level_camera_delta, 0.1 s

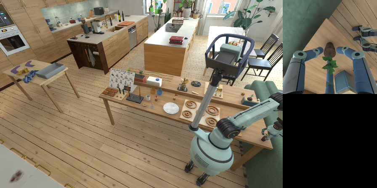R 1154 1166 635, 0 100 0, -98 0 22, 41, tips 0 -29 147, 25 14 147, -25 15 147. Base. Camera 1236, -3 66 75, 100 5 0

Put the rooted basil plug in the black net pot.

R500505500500500500490t500505500i495497500m505497500
